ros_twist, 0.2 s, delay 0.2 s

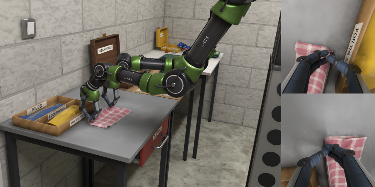R 646 -52 830, -2 0 -100, -100 1 2, 0, tips 0 -6 145, 12 0 145, -12 5 147. L 647 147 830, -2 0 -100, 100 9 -2, 0, tips 0 6 142, 12 -8 145, -12 -8 145. Base. Camera 12 1216 1381, 33 -89 -33, -93 -37 5

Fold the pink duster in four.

right_twist: {linear: {x: 0.007, y: 0.001, z: -0.006}, angular: {x: -0.01, y: -0.12, z: 0.00}}
right_gripper: {position: 0.000}
right_thumb: {thumb_x: 0.000, thumb_y: -0.100, thumb_z: 0.035}
right_index: {index_x: 0.000, index_y: 0.085, index_z: 0.025}
right_middle: {middle_x: 0.000, middle_y: 0.090, middle_z: 0.025}
left_twist: {linear: {x: 0.008, y: 0.001, z: -0.006}, angular: {x: -0.01, y: -0.19, z: 0.00}}
left_gripper: {position: 0.003}
left_thumb: {thumb_x: 0.000, thumb_y: 0.075, thumb_z: 0.030}
left_index: {index_x: 0.000, index_y: -0.065, index_z: 0.021}
left_middle: {middle_x: 0.000, middle_y: -0.060, middle_z: 0.020}
cmd_vel: {linear: {x: 0.000, y: 0.000}, angular: {z: 0.00}}
